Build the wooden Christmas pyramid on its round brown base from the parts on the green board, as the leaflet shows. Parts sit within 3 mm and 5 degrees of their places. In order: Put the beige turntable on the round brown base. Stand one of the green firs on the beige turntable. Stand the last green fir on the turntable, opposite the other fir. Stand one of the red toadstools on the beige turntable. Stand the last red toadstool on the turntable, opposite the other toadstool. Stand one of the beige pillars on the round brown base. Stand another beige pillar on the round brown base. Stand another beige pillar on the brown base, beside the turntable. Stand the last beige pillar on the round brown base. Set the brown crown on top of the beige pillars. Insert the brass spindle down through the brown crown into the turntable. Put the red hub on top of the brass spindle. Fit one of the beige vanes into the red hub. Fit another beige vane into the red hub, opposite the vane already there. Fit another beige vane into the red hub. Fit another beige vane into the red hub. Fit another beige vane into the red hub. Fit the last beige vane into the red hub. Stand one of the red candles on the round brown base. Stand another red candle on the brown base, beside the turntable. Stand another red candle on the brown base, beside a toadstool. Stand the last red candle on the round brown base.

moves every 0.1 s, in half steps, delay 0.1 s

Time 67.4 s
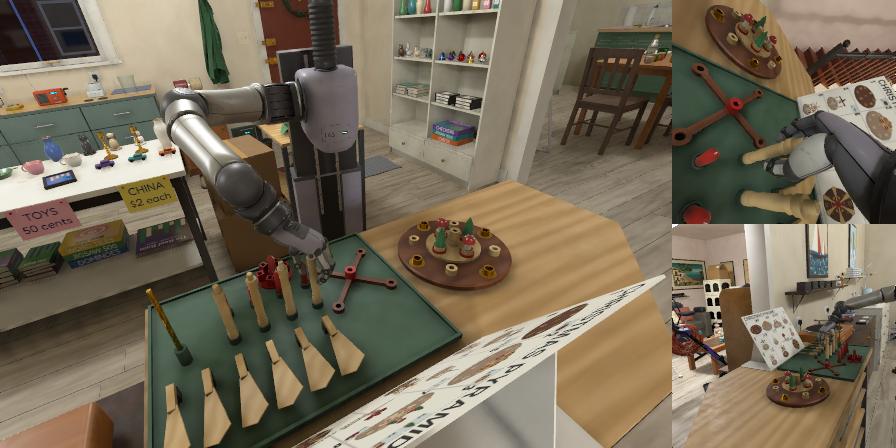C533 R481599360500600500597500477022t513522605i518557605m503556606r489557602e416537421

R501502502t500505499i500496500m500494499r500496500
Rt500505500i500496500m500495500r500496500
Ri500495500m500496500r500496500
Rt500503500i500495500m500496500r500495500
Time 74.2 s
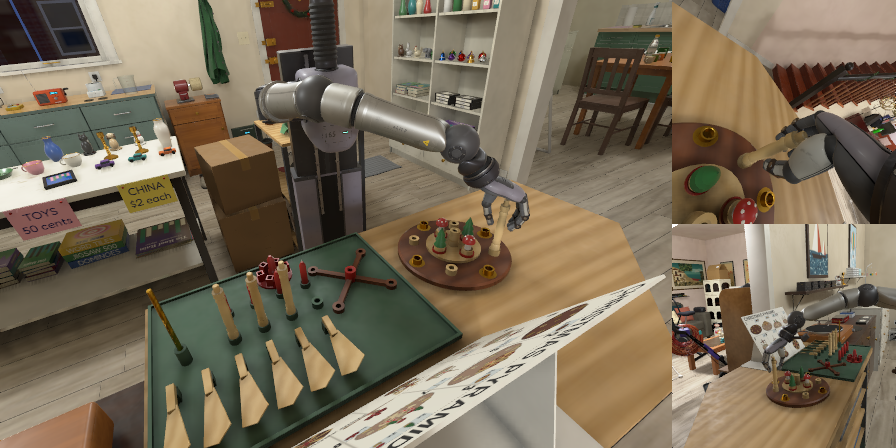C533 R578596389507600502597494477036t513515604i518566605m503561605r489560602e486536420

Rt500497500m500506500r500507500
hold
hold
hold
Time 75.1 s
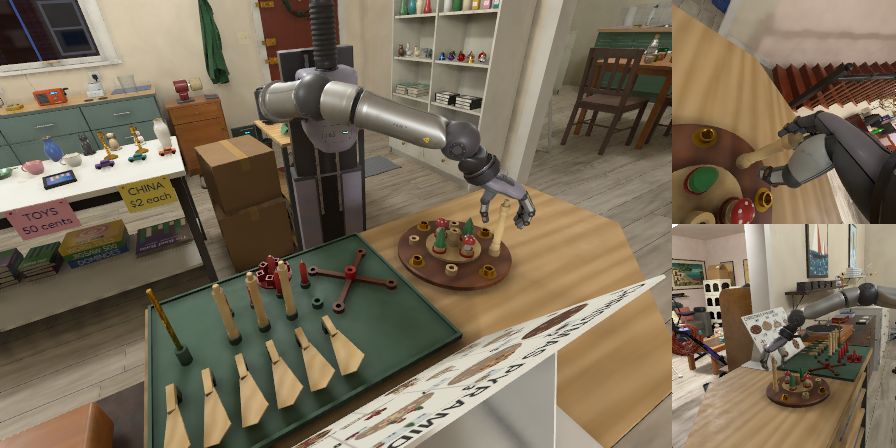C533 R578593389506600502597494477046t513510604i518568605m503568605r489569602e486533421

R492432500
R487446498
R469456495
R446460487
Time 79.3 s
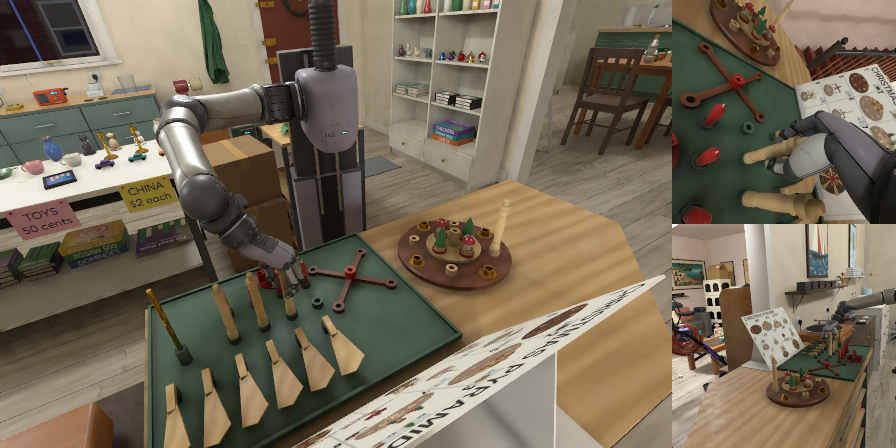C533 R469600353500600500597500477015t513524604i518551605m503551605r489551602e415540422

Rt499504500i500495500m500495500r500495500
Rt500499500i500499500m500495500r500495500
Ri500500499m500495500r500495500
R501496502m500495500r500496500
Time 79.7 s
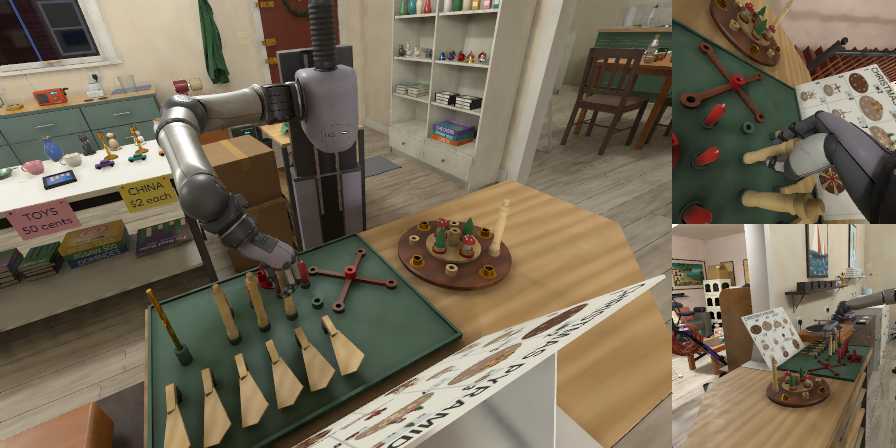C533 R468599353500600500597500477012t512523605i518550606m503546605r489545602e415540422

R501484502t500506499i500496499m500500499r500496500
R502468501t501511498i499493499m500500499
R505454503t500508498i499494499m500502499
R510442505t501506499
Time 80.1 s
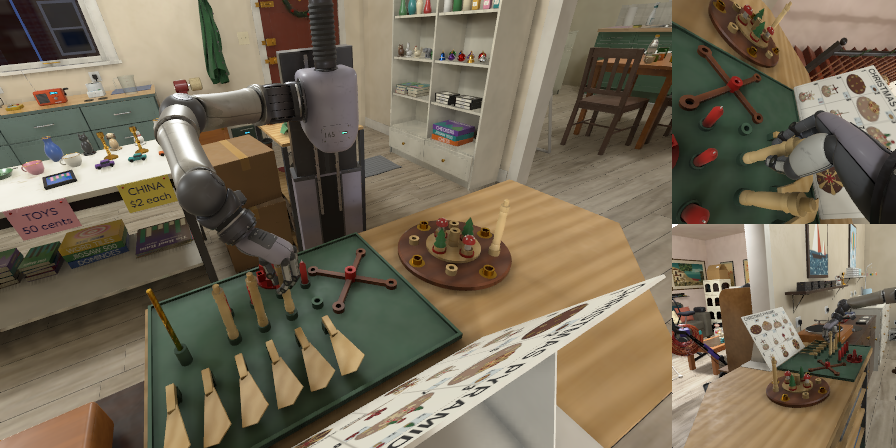C533 R469595353500600500597500477009t512526604i518549606m503545605r489541602e414539422

R530432510i500493498
R554424513m500499500
R590428521502498499500
R616436525501500498500
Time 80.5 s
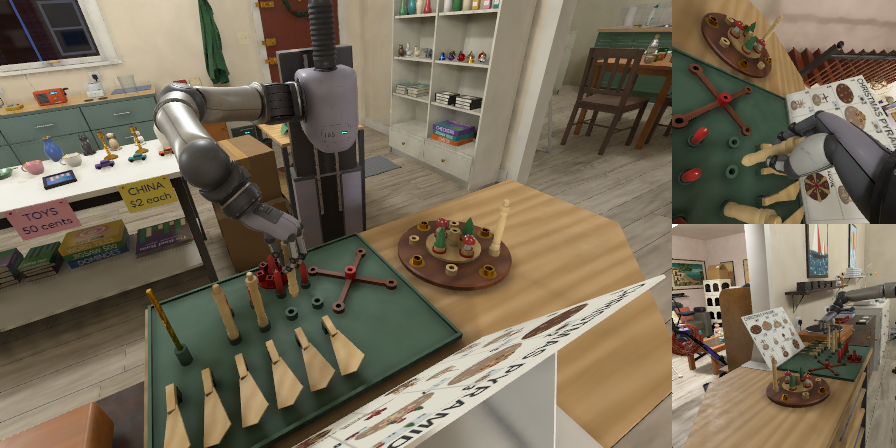C533 R476583355500600500597500477009t512525605i518549606m503545604r489541602e417533422

R638458529501500498500e558474478
R648480534501500498500
R650502538501500498500
R651516542
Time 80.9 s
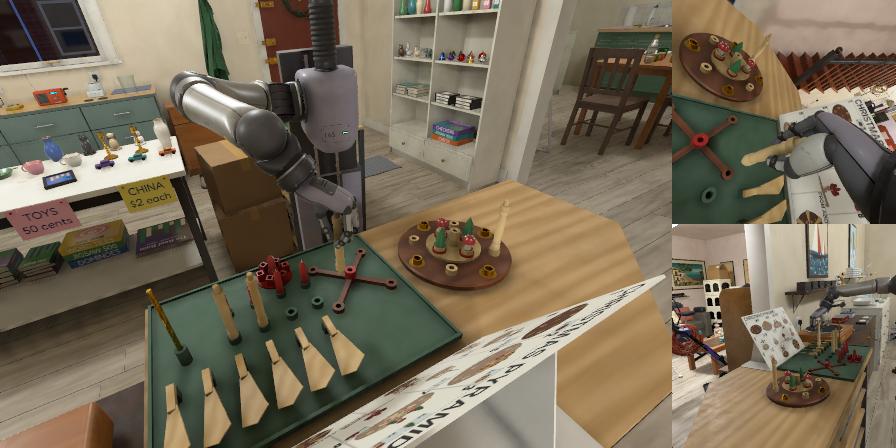C533 R501579360501600501597499478009t512525605i518549606m503545604r489541602e428528418

R648526545t502507498
R648530545
R644534546501502498500t502508498i499493497e598502485
R640534547e599510489
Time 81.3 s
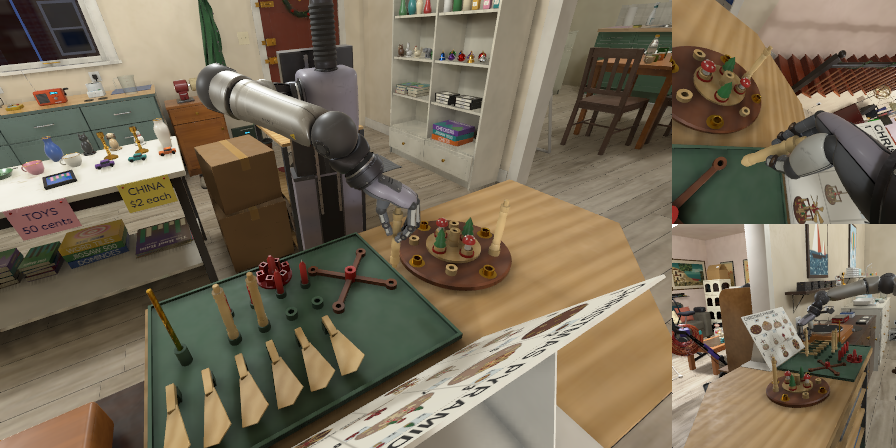C533 R527584367502600502597499477009t512526605i518549606m503545604r489541602e445527414

R626532543
R605528537
R580522528
R556518520
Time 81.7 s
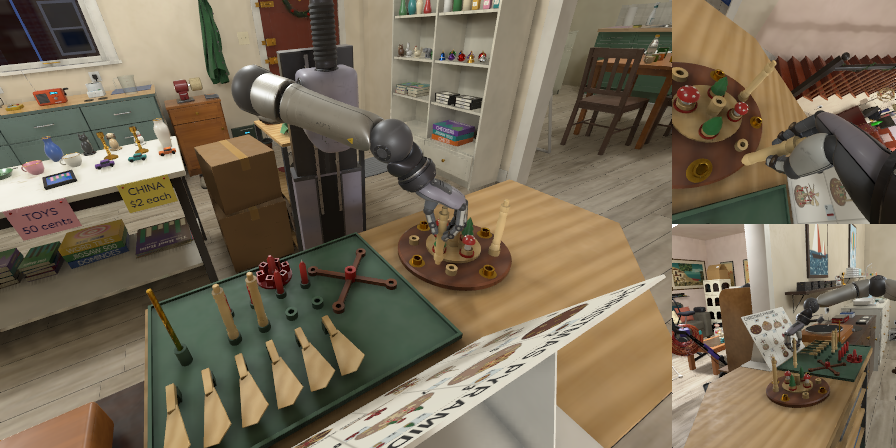C533 R546589374502600502597498477009t512526605i518549606m503545604r489541602e460529414

R536514514
R521510508
R510506505
hold
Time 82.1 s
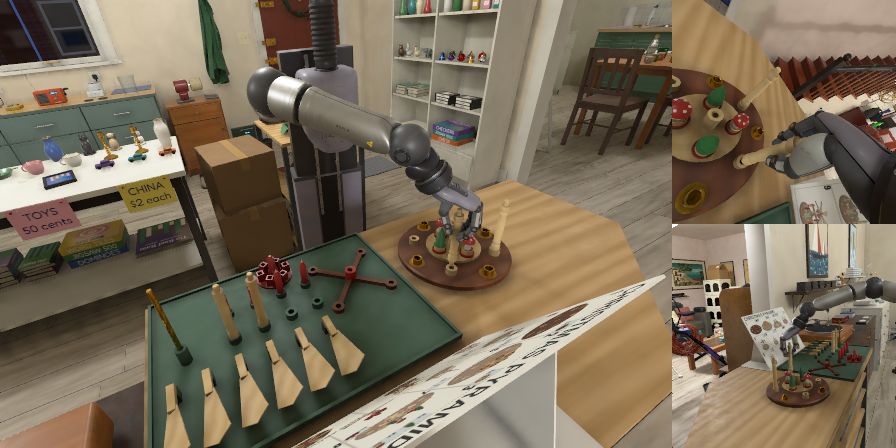C533 R551592375503600502597498477009t512526605i518549606m503545604r489541602e465530414

hold
hold
R501502504496500501500
R501504504494500502500
R501506504494500502500
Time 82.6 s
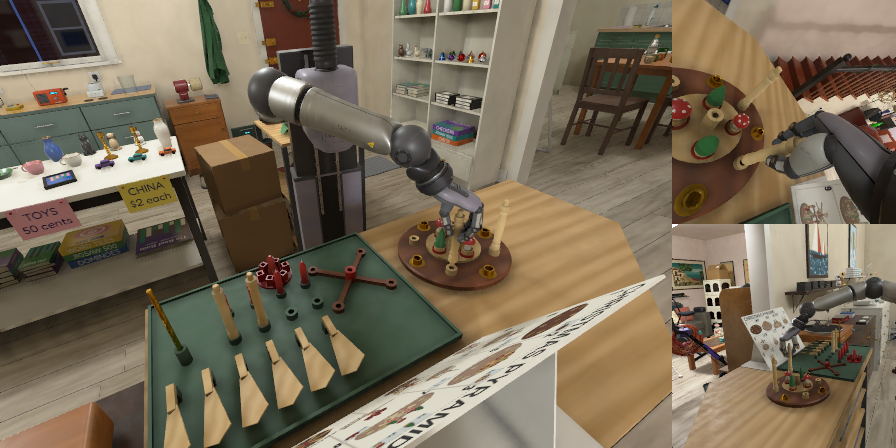C533 R551592375502600500597498477009t512526605i518549606m503545604r489541602e465530414

R501508504
R501510502
R501512502
R501512502
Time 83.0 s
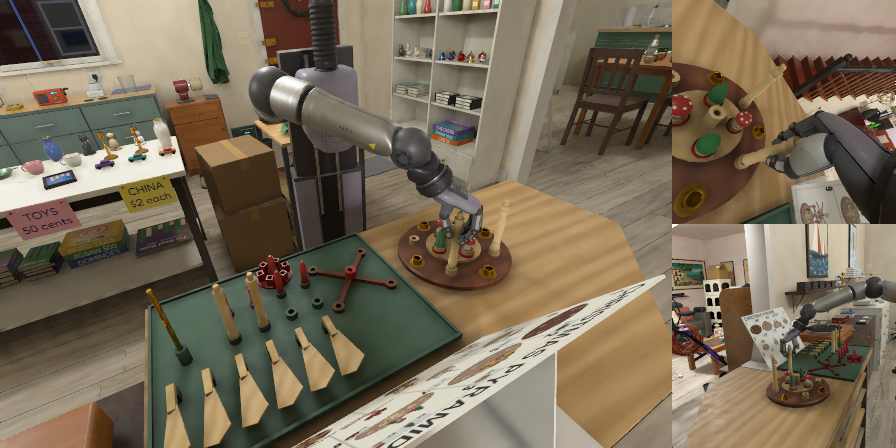C533 R551594375502600499597498477009t512526605i518549606m503545604r489541602e465530414

R501512502
R501510502
R501508502t503507499
hold
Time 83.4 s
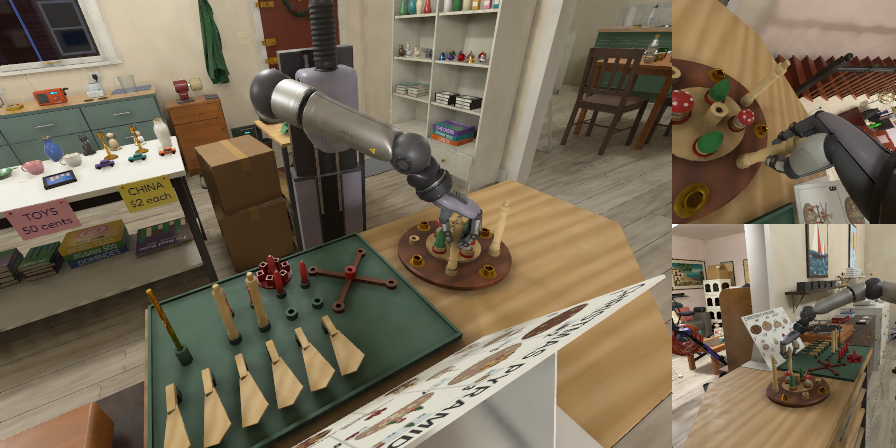C533 R551596375502600499597498477009t512525605i518549606m503545604r489541602e466531414

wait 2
Rt501504499i500496499
Rt500500499i500499500
Rt500498500i500502500m500502500r500502500
Rt500497500i500503500m500503500r500503500
Rt500496500i500504499m500505500r500505500
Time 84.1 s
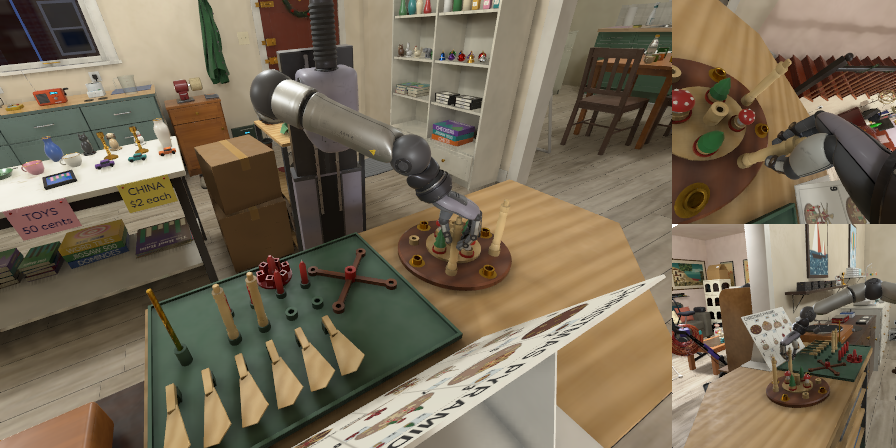C533 R551596375502600499597498477011t513524605i518550606m503545604r489542602e466531414

Rt500493500i500508500m500511501r500513500
Rt500487500i500515500m500516501r500522500
Ri500515500m500515501
Rm500513500r501511500
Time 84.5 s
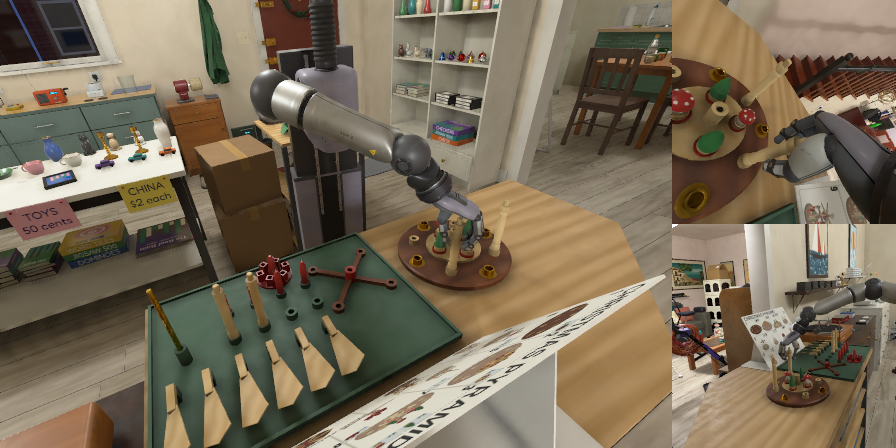C533 R551597375502600499597498477033t513515605i518562606m503558605r489558602e466531414

Rr500507500
hold
hold
hold
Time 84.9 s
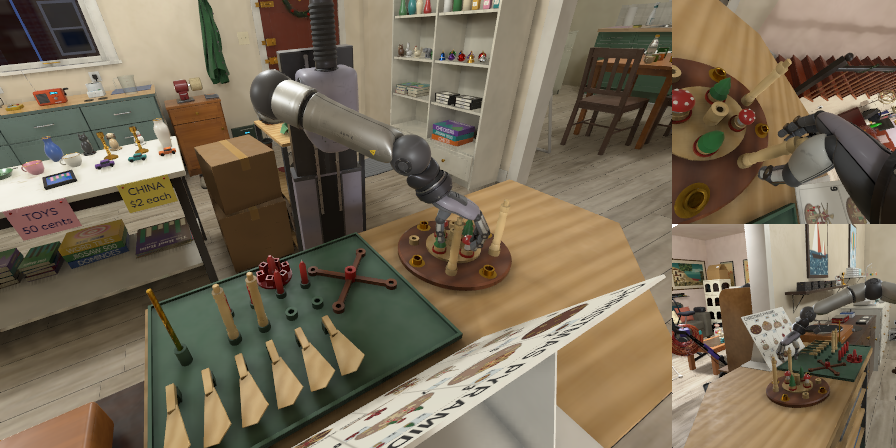C533 R551596375502600499597498477047t512509605i518569605m503568605r489568602e466531414

hold
R501488502
R499472502
R499446502
R499422502
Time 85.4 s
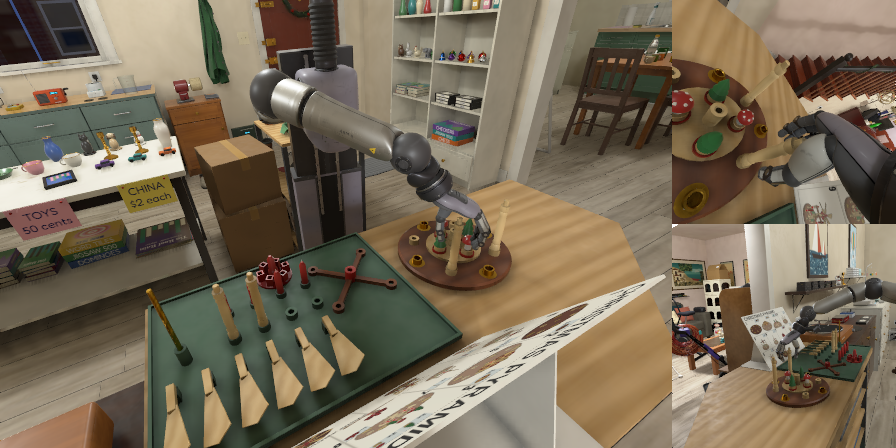C533 R551594375502600499597498477047t512509605i518569605m503568605r489569602e465529414

R492408500
R481410500e475466508
R453420491
R421430480
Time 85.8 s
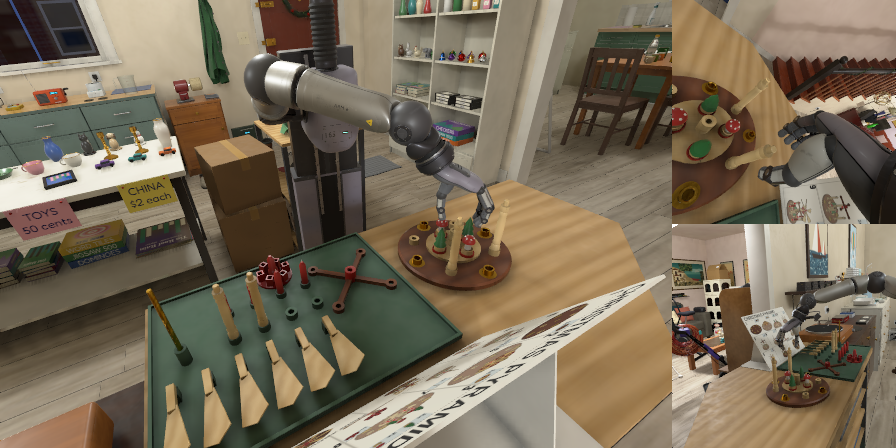C533 R549579375502600499597498477047t512509605i518569605m503568605r489569602e461523416

R388440469
R365454462
R353468457
R349484452501498502500
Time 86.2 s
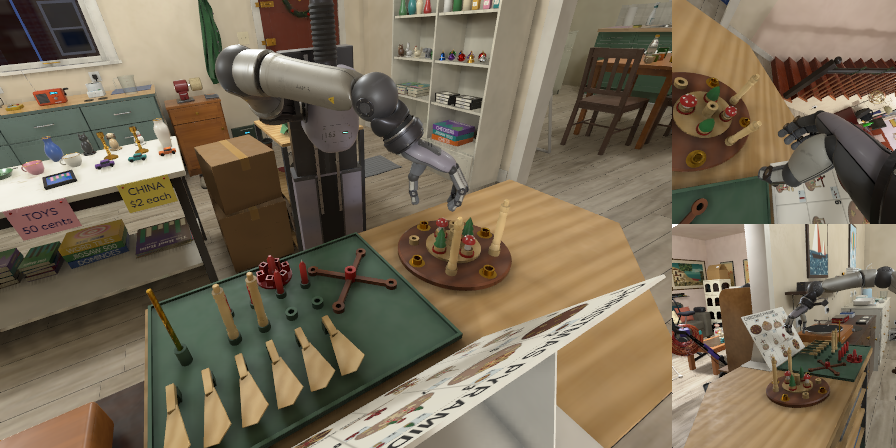C533 R530570369502600499597498477047t512509605i518569605m503568605r489569602e444520417

R349502450e404530508
R351520449
R351534451
R352538453501500502500
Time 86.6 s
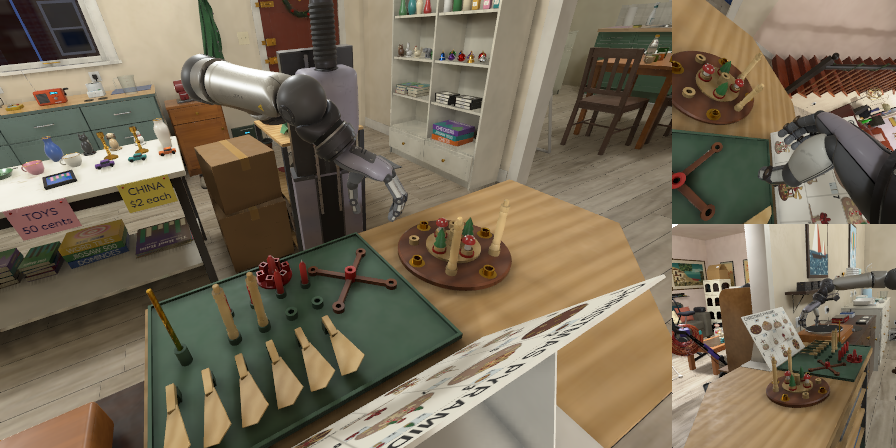C533 R503570361502600499597498477047t512509605i518569605m503568605r489569602e428525419

R353540457
R353538457501500504500
R361536461
R374532465
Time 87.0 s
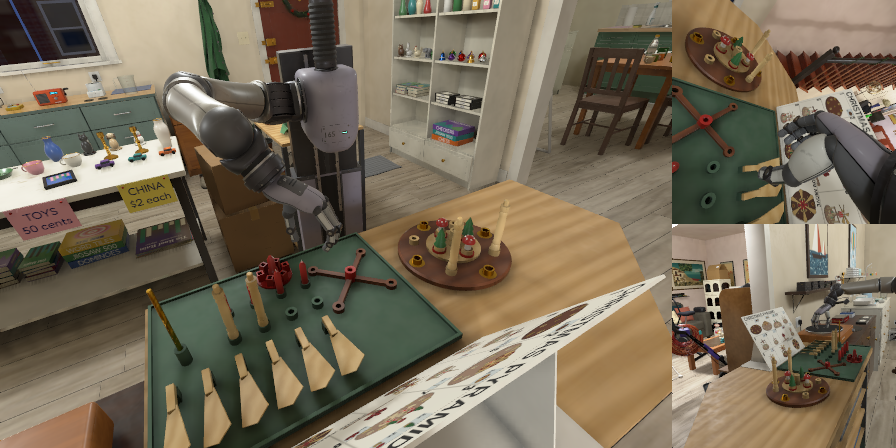C533 R477577353501600500597499478047t512509605i518569605m503568605r489569602e419531421

R398528475
R423520482e488526502
R450516488
R469510493
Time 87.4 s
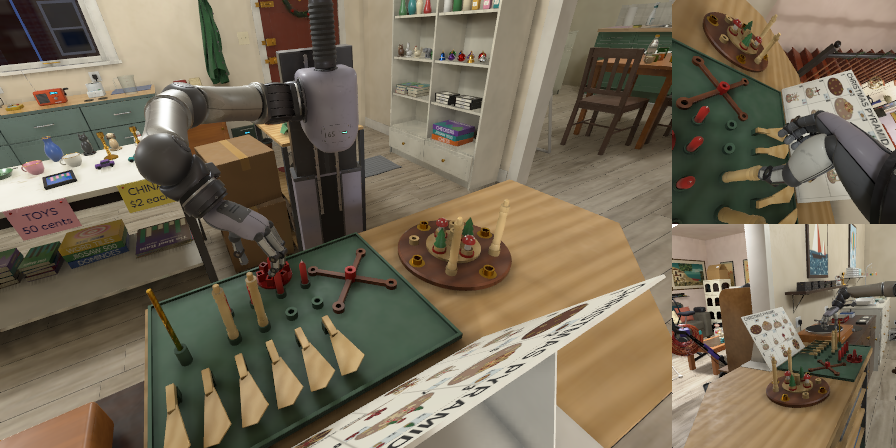C533 R459582348500600500597499478047t512509605i518569605m503568605r489569602e416536421

R484508496
hold
hold
hold
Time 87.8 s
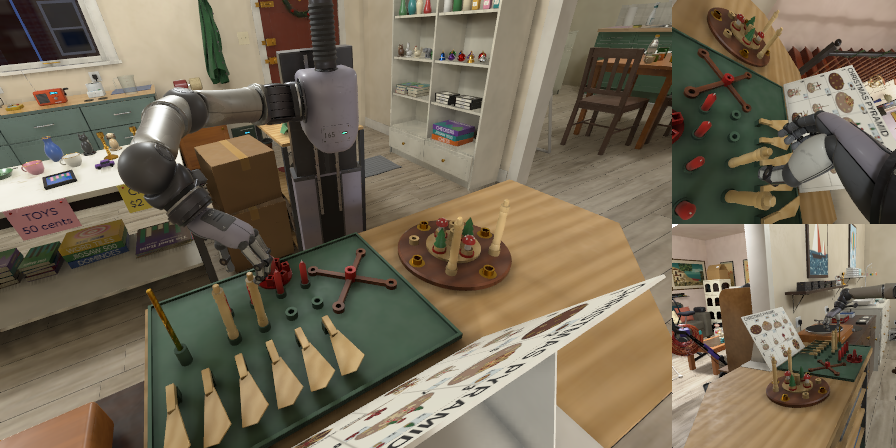C533 R456584347500600500597500477047t512509605i518569605m503568605r489569602e416537421

hold
hold
R503496503
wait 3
R502520501t500506500i499496500m500496500r500496500
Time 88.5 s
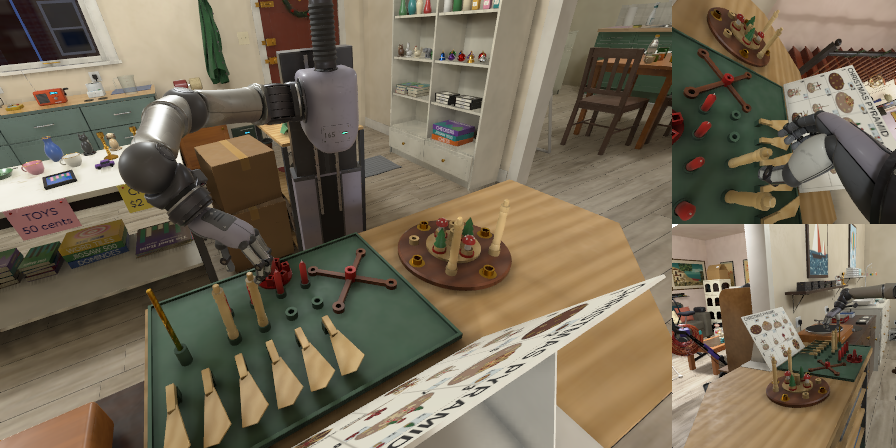C533 R456584347500600500597500477047t512509605i518569605m503568605r489569602e416537421

R502540501i499495500m500495500r500495500
R501560504t500506500i500495500r500495500
R501560502t500505500i500495500m500495500r500495500
R501556504t500505500i500495500m500495500r500494500
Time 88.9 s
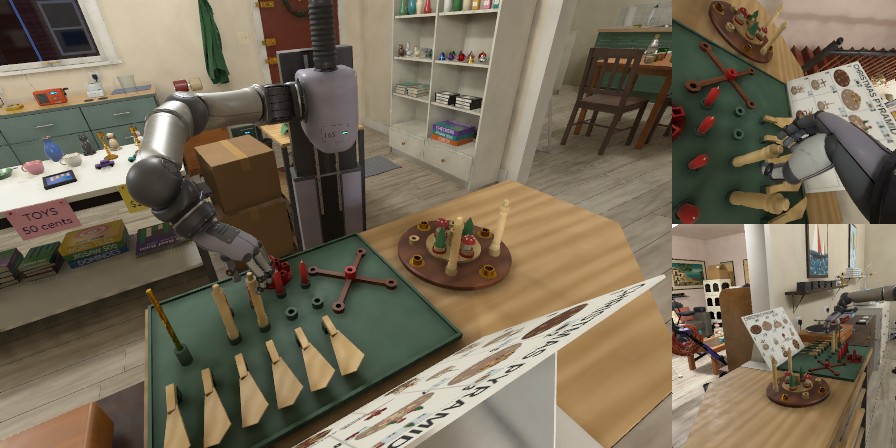C533 R456592347500600500597500478035t513516605i518563605m503563605r489563602e416540421

R502544501t500505500i500495500m500495500r500494500
R502530501t500505500i500495500m500495500r500494500
R501518502t500505500i500494500m500495500r500494500
Rt500506500i500494500m500495500r500494500
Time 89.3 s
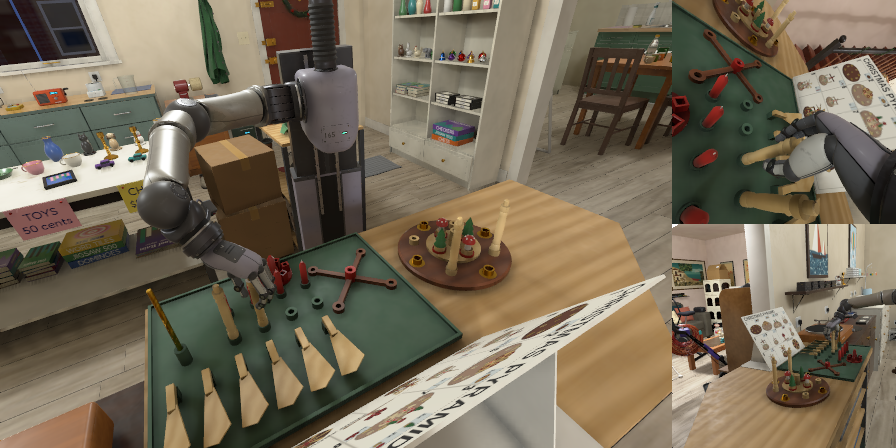C533 R457599347500600500597500478023t513521605i518557606m503557605r489556602e416542420

Rt500505500i500494500m500495500r500494500
Rt500506500i500494500m500495500r500494500
Rt500506500i500494500m500495500r500494500
Rt500501500i500499500m500495500r500494500
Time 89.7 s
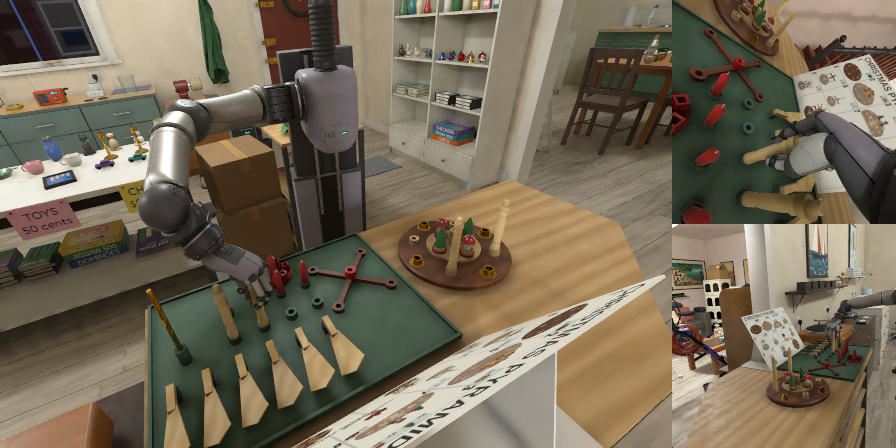C533 R456599347500600500597500477012t513526605i518551606m503551605r489548603e416542420

Rt500501499m500495500r500494500
Rm500495500
R502496501m500495500
R502482501t500505499i500496499m500500499
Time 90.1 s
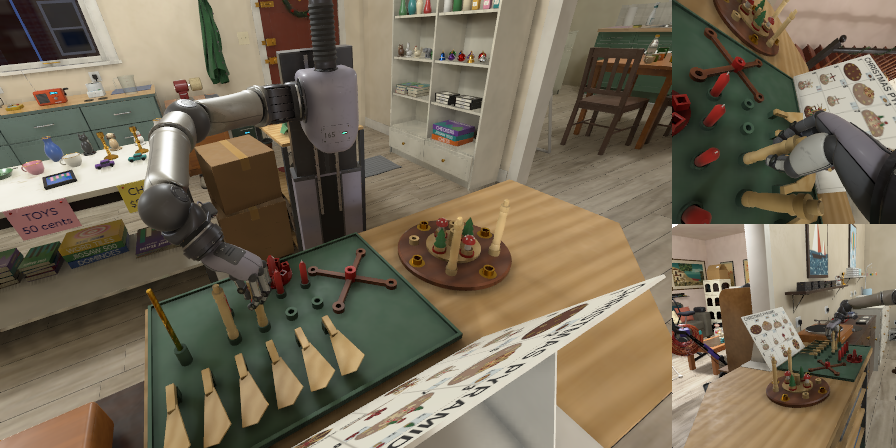C533 R456599347500600500597500477010t512526605i518552606m503545606r489543603e416542420

R503466503t501509498i500494498m501500499
R504448505
R509434510500498500500m500499499
R531418520500496500500t501506499
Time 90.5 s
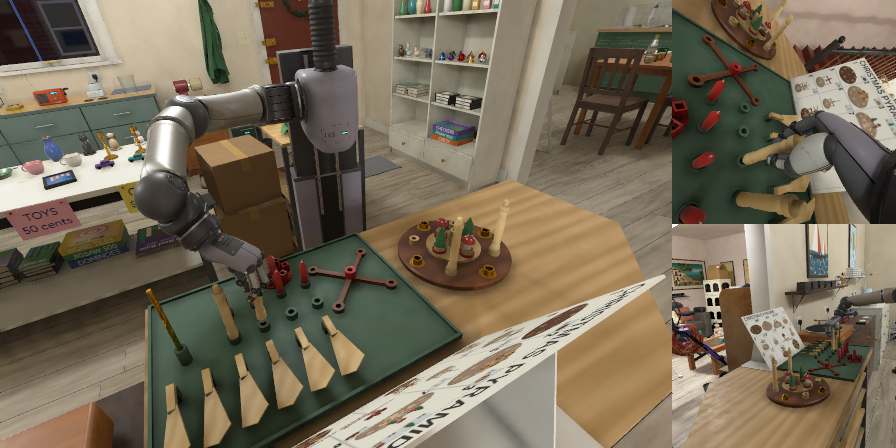C533 R457592347500600500597500478008t512528605i518551606m504546605r489543603e416539421

R557408537500494500500m500499500
R588408555500490500500e494456514
R610414567500488500500t501506498e501460510
R625428575502486499500
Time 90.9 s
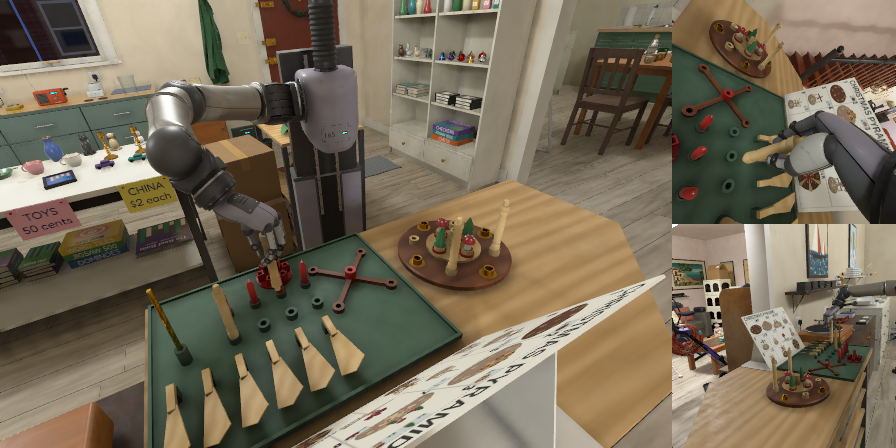C533 R470577355500600500598500483008t512528605i518551606m503546605r489543603e415532423

R635440578502484499500t501508497i499494498
R640454581502484499500m500499499
R642464582501482498500t501507498
R643476584501484498500t501505499e552472484
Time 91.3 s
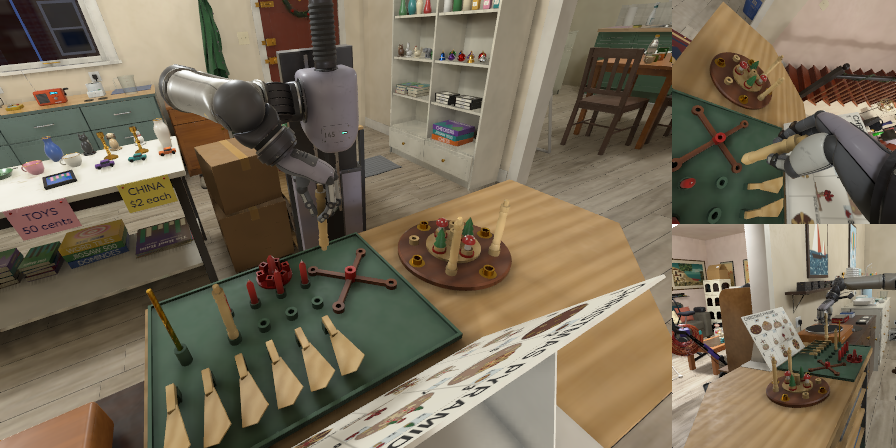C533 R493568368500600501600500492008t512528604i518551606m503546605r489543603e421525422

R643484584501484498500e559478482
R643494586499486498500t502506499
R642504588501486498500
R641512591502486499500t502508498
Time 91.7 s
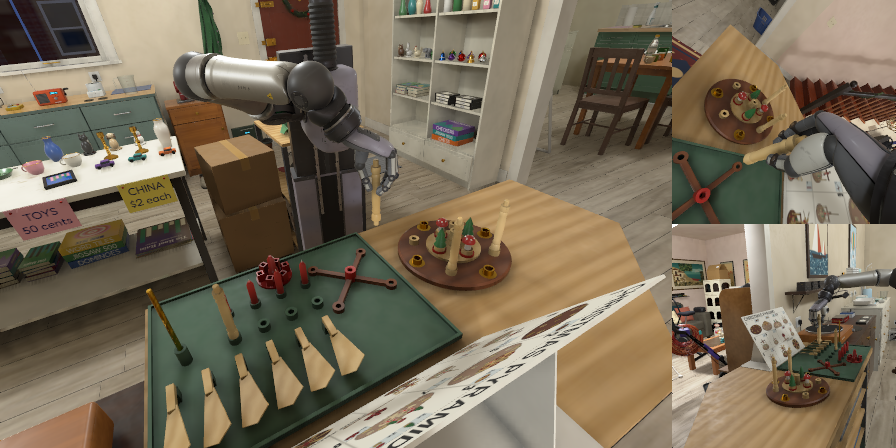C533 R518566383501600501600499501008t513527605i518551606m503545604r489543603e432520419

R639520592502488499500
R637528592501490498500
R633536593499492498500e601496494
R627548595499492498500i500493498
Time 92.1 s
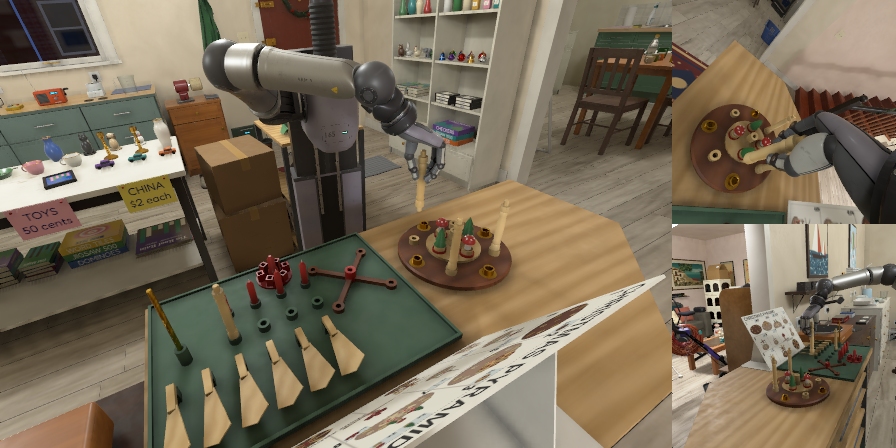C533 R542571399501600502600499508008t513528605i518551606m503545604r489543603e450517418

R621560595499492498500
R603570586
R582574571
R555566550
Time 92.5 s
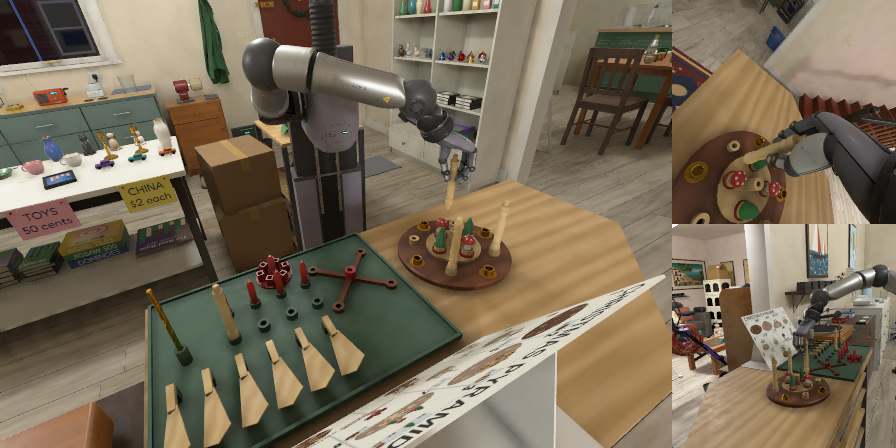C533 R561582413501600502599499512008t513528605i518551606m503545604r489543603e467519419

R533556532
R515542516
R504530507t501506499i499495499m500500501
hold
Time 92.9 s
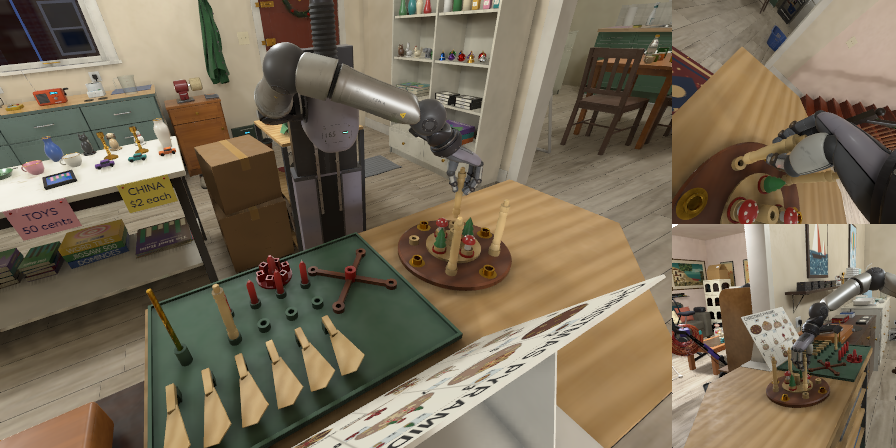C533 R566591417502600502599498511008t513528605i518551606m503546605r489543603e473521419

Rt501506498
R500500500i499494498
hold
hold
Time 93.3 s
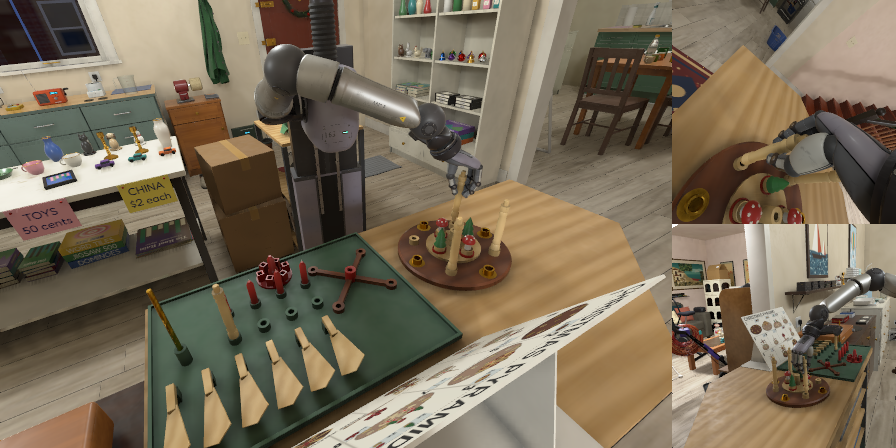C533 R566592417502600502599498511008t513528604i517551606m503546606r489543603e473521419

hold
hold
hold
R498500501
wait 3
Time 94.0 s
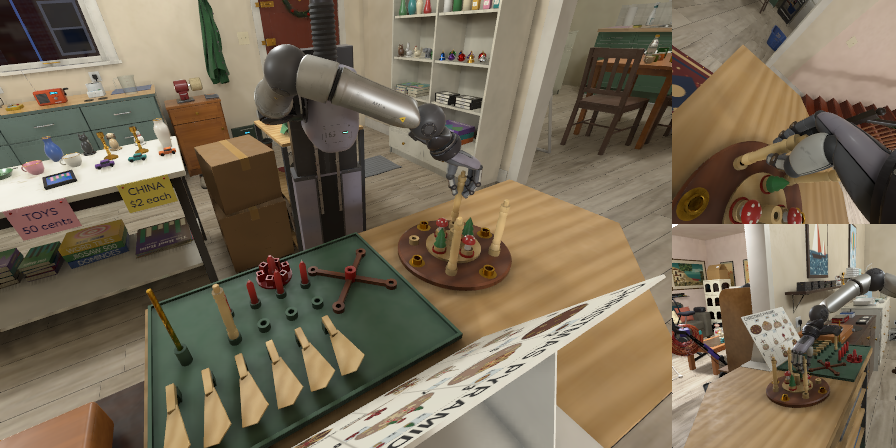C533 R565592417502600502599498511008t513528604i517551606m503546606r489543603e473522419

hold
R499500502497500497500
R497500503496500495500
R496502501496500495500
R498502501
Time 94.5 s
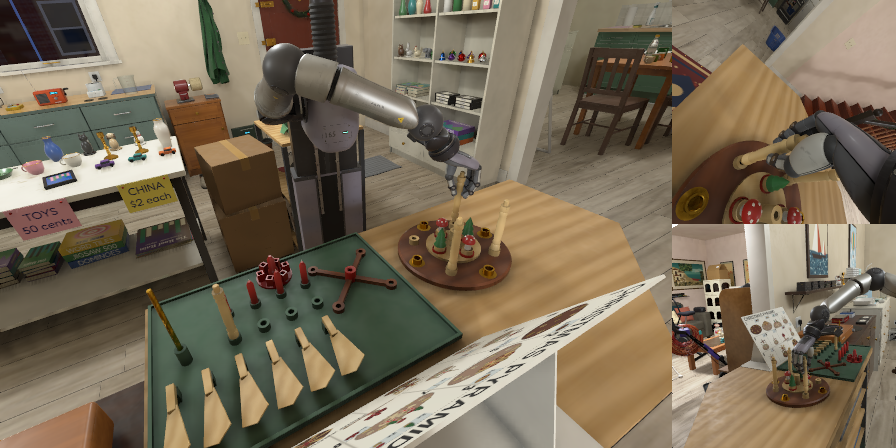C533 R565592417504600500599496511008t513528604i517551606m503546606r489543603e472521419

R501506502
R501508502
R501510502
R501512502
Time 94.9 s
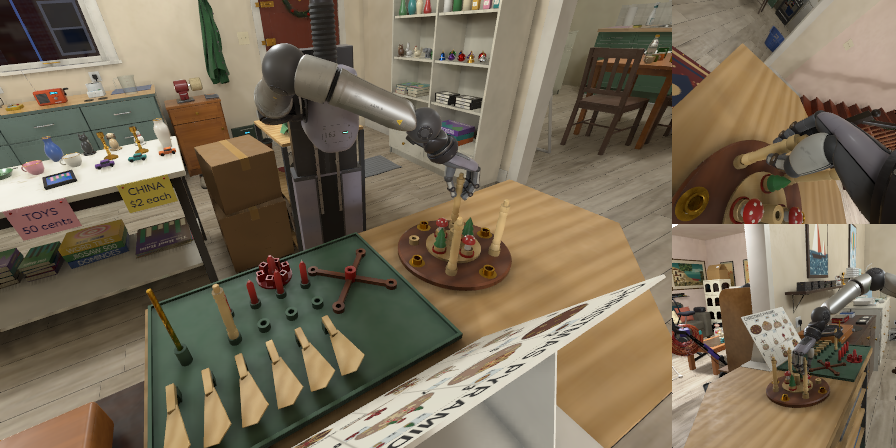C533 R565594417504600500599496511008t513528604i517551606m503546606r489543603e472521419

R501514502
R501514502
R501510502
R499506502t500506499i500494498m500499499
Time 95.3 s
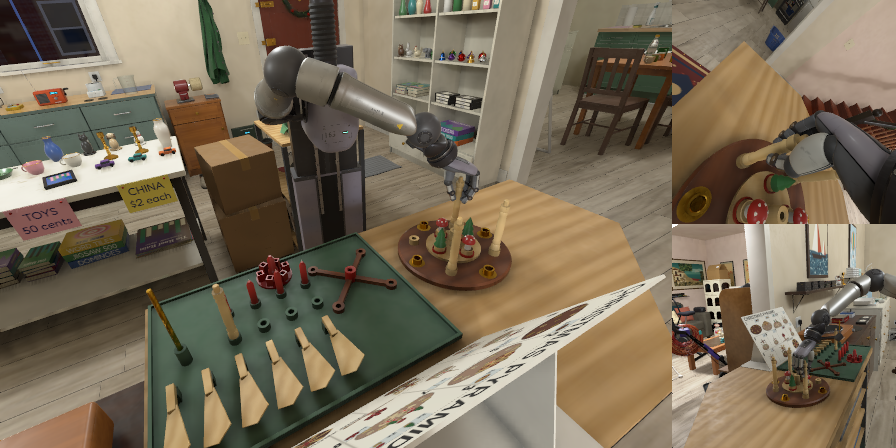C533 R565596417504600500599496512008t513528604i517551606m503546606r489543603e473522419

hold
hold
R500500500
hold
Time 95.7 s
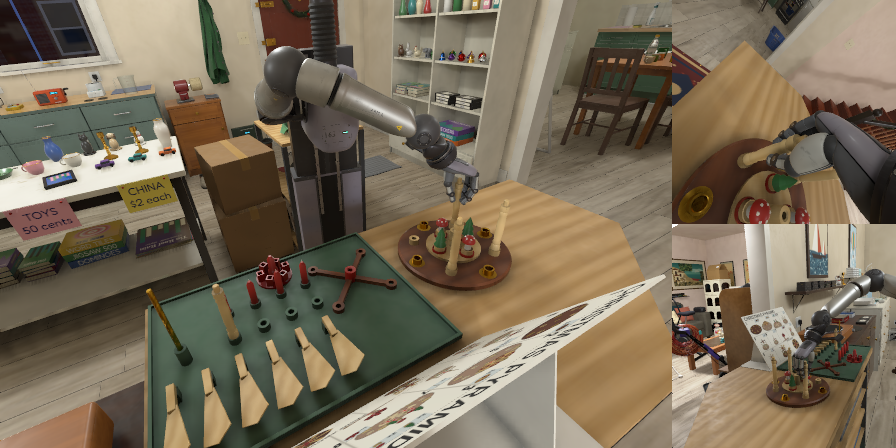C533 R565596417504600500599496511008t512527605i518551606m503545605r489543603e473522419

hold
R501500502t501504499i500496499
Rt500501500i500499500
Rt500499500i500501500m500501500r500501500
Rt500498500i500502500m500502500r500503500
Rt500497500i500503500m500504500r500504500
Rt500496500i500504500m500505500r500505500
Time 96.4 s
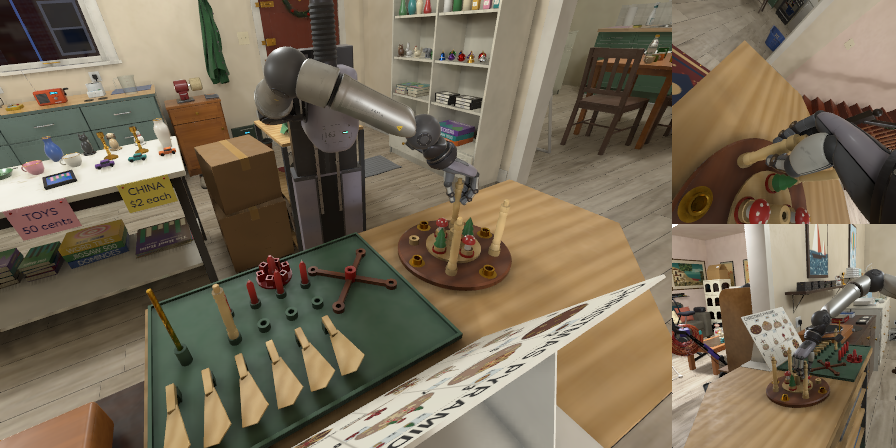C533 R565597417504600500599496511011t512526605i518553606m503547605r489544602e473522419

Rt500489499i500511499m500513500r500515500
Rt500485499i500515499m500518500r500523500
Rm500517500
Ri500506500
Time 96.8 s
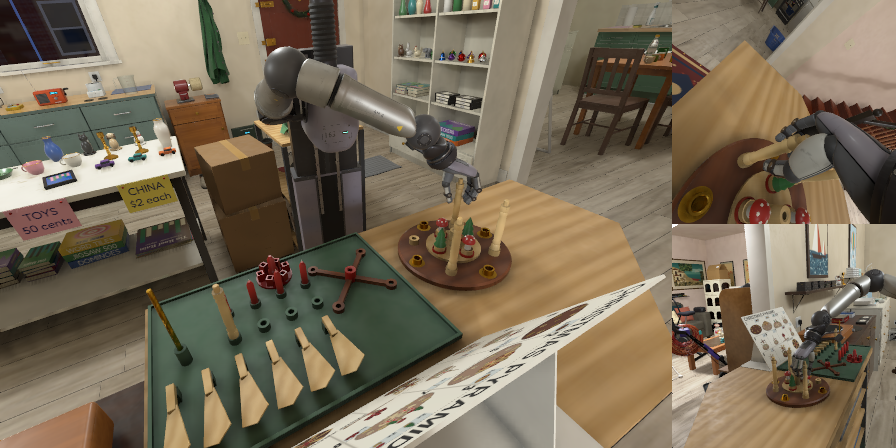C533 R565597417504600500599496511037t512514604i518565605m503562605r489562603e473522419

Rt501498500
hold
R501496502
R499482502
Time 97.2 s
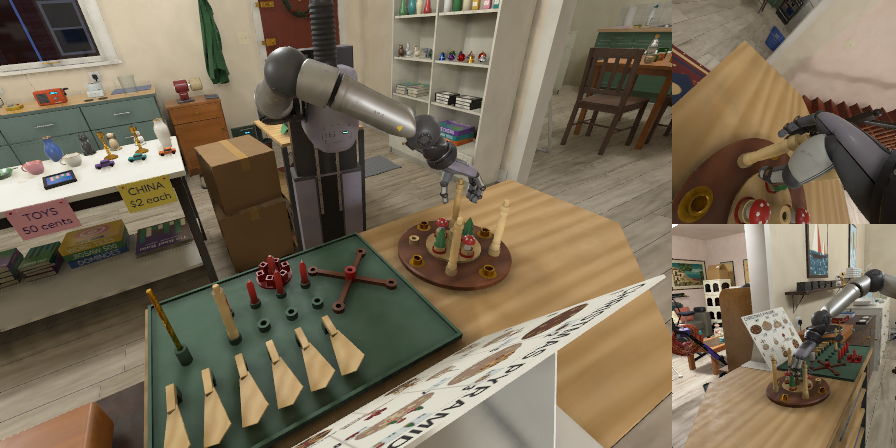C533 R565597417504600500599496511046t513510604i518568605m503569605r489569603e473522419

R498462501
R498440501
R496428501
R494434500
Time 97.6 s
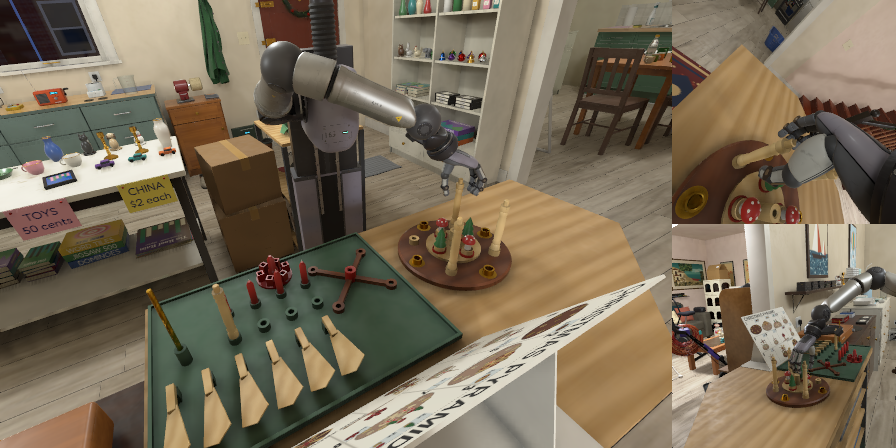C533 R565588417505600500599495511046t513510604i518568605m503569605r489569603e471519420

R488448495e475486501
R473460481500502500500e465492494
R453464464500504500500e449496490
R428462442500506500500
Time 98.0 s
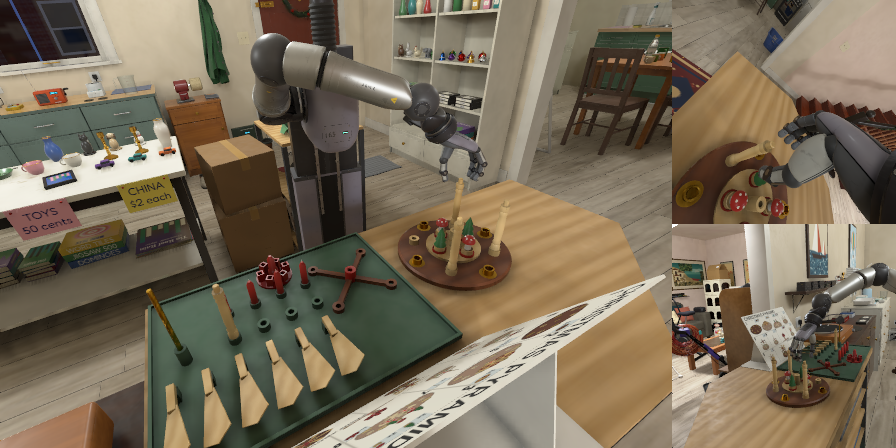C533 R560580414505600500599495510046t513510604i518568605m503569605r489569603e465516419

R407460428501508502500
R389460417501510502500
R381462411499512502500
R376468410499516502500
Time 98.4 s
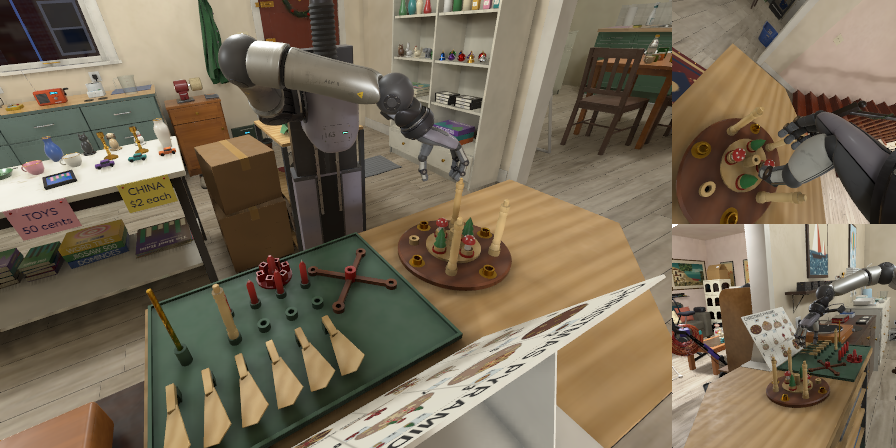C533 R542573400504600500600496505046t513510604i518568605m503569605r489569603e448516418

R375472413501518502500e402512509
R372480416501520504500e407518512
R370490416501520504500
R369500419501522504500
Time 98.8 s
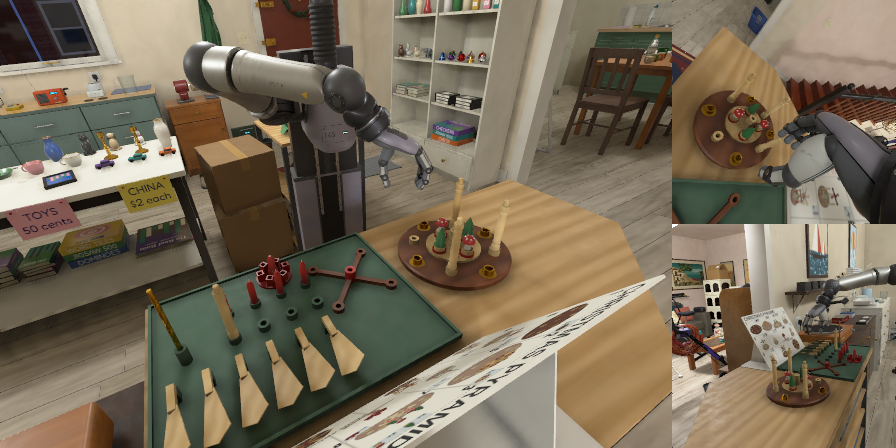C533 R520570385503600500600497493046t513510604i518568605m503569605r489569603e431519421

R368510423501524502500
R369518427499526502500
R367524428499528502500
R370526429501528504500e443532519
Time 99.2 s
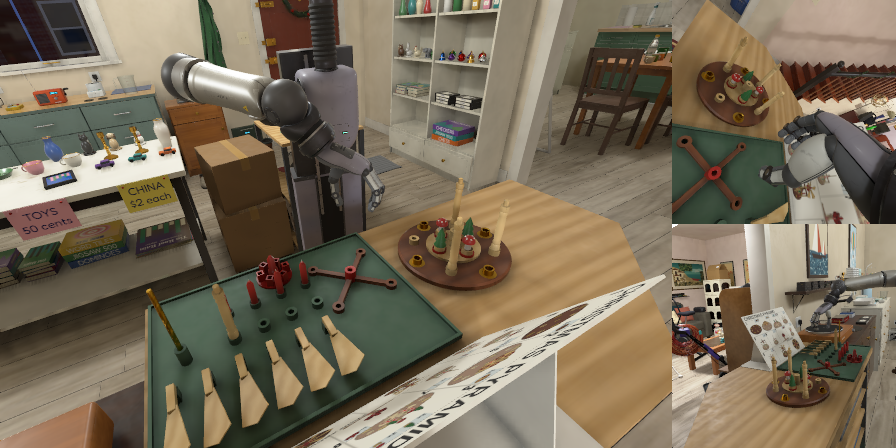C533 R496572371502600499598498478046t513510604i518568605m503569605r489569603e418523425

R370528429501530504500
R371530426501530502500
R371528426501528502500
R370528425501526502500
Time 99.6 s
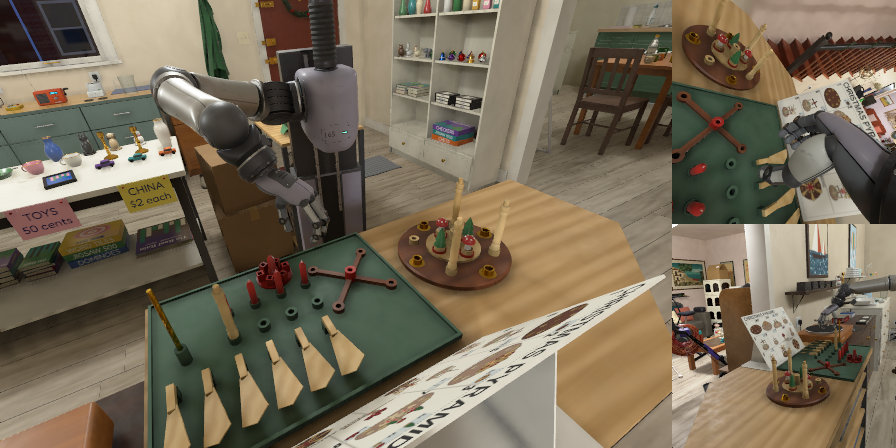C533 R473578359501600500592499461046t513510604i518568605m503569605r489569603e411528427

R373524426499524502500
R385522431499522502500
R402516440499518502500
R425512454501512502500
